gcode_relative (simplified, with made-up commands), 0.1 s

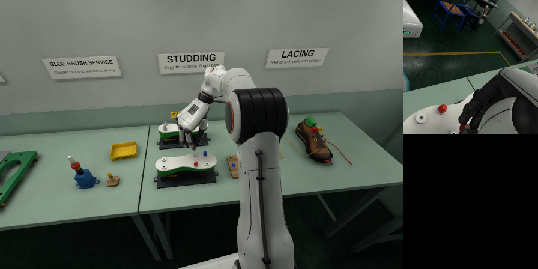R 597 40 186, 0 0 -100, -46 89 0, 5, tips 22 52 176, 34 77 178, 9 78 179, -14 58 85, -31 57 78. Base. Camera 24 138 761, 73 -17 -67, -22 -97 0

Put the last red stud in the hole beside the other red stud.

G91 G1 X0.0 Y0.4 Z-2.9 A0.0 B0.0 C0.0 S0.0
